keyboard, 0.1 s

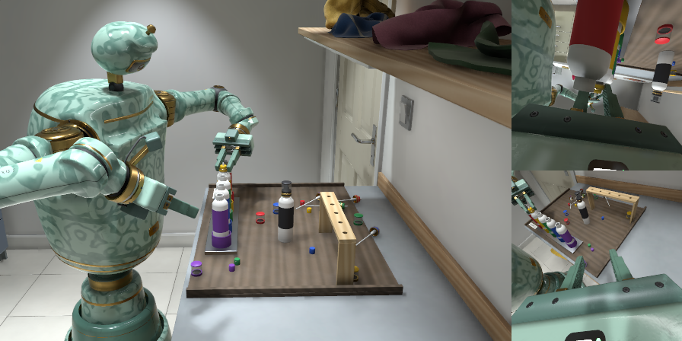R -138 346 805, 58 57 58, 71 -1 -70, 46. L -91 414 1253, -25 42 -87, 96 0 -28, 24. Base. Camera 570, 0 32 95, 100 0 0

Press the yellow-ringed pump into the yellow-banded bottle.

L> x24
